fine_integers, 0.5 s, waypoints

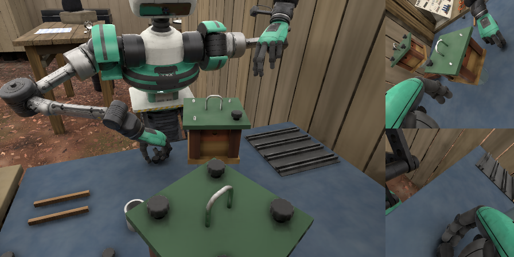R 357 -98 21, 0 0 -100, -17 98 0, 30, tips 15 24 124, 23 68 125, 7 69 125, -10 41 66, -21 39 60. L 357 278 295, 12 7 -99, -54 84 -1, 86, tips 15 4 124, 24 -97 126, 6 -97 125, -10 -40 66, -21 -39 60. Base. Camera 994 -168 513, -82 26 -51, 30 95 0
35685,-9817,2075,-2729,31297,-18,2982,1514,2401,12440,2337,6819,12545,663,6947,12493,-985,4062,6608,-2094,3882,5989,35705,27777,29549,-8469,28794,512,8585,1498,377,12428,2408,-9722,12577,605,-9695,12533,-986,-4006,6616,-2147,-3869,5981,0,0,0

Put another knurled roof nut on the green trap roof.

35689,-9819,2074,-2678,31321,1,2094,1419,2666,12448,2344,6369,12558,662,6172,12545,-999,4041,6545,-2145,3872,6002,35711,27764,29567,-8468,28794,512,9600,1500,1210,12324,2400,-10579,12474,602,-10579,12523,-992,-4008,6592,-2125,-3865,5985,5,9,-4
